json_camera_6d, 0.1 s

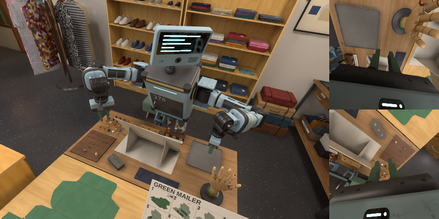R -327 45 875, -11 77 63, -88 22 -42, 23. L 251 218 870, -11 79 60, -43 50 -75, 23. Base. Camera 1703, 10 -79 -60
{"right": {"position": [-0.327, 0.045, 0.875], "rotation": [0.460, 0.601, -0.654, -0.881, 0.217, -0.421], "gripper": 0.023}, "left": {"position": [0.251, 0.218, 0.870], "rotation": [0.895, 0.339, -0.291, -0.434, 0.504, -0.747], "gripper": 0.023}, "base": [0.000, 0.000, 0.000]}

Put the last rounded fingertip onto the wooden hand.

{"right": {"position": [-0.326, 0.045, 0.874], "rotation": [0.460, 0.602, -0.653, -0.881, 0.216, -0.422], "gripper": 0.023}, "left": {"position": [0.252, 0.218, 0.870], "rotation": [0.894, 0.341, -0.290, -0.434, 0.503, -0.748], "gripper": 0.023}, "base": [-0.001, -0.009, -0.024]}
